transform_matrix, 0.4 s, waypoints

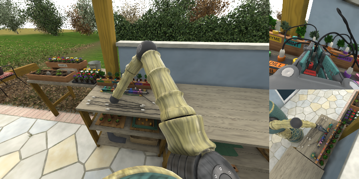R 878 -418 93, 73 -69 1, -69 -73 0, 12. Base. Head -36 35. Camera 121 -52 615, 66 -48 -57, -59 -81 0
matrix: -0.003 -0.688 0.725 0.878 0.006 -0.725 -0.688 -0.418 1.000 0.002 0.006 0.093; gripper: 0.012
base: 0.000 0.000 0.000
head: -0.626 0.611

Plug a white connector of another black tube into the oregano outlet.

matrix: -0.004 -0.688 0.726 0.882 0.010 -0.726 -0.688 -0.427 1.000 0.005 0.009 0.076; gripper: 0.000
